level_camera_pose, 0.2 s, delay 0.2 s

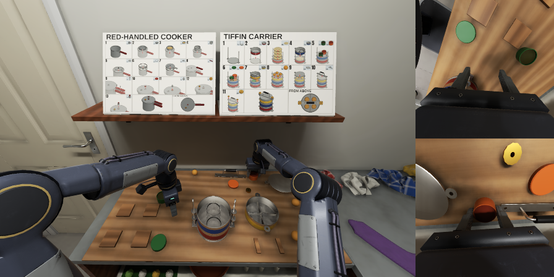R 262 614 626, 0 98 17, -100 0 -1, 50. L -144 536 375, 0 100 0, -42 0 91, 66. Base. Head 0 31. Camera 652, 0 51 86, 100 0 0
R566654406500598517400500499050 L464634344500600500458500591066 B500500500 E500500

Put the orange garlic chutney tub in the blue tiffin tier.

R562644403500598518400500500049 L458637352500600500442500582066 E499501
